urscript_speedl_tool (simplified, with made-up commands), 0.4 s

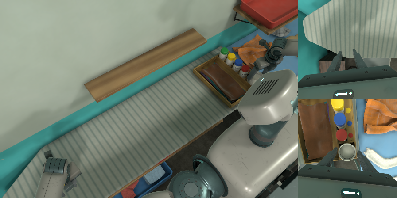R 595 1234 1011, -6 99 16, 93 0 37, 83. L -299 1180 380, -7 99 8, 72 0 69, 45. Base. Camera 1312, 1 82 57, 100 -2 0

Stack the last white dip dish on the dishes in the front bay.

right: speedl(in_tool([0.000, 0.000, -0.011, 0.00, 0.00, 0.00]), a=5)
right: rq_move(87)
left: speedl(in_tool([0.000, 0.000, 0.000, 0.00, 0.00, 0.00]), a=5)
left: rq_move(165)
set_base([0.000, 0.000, 0.000])
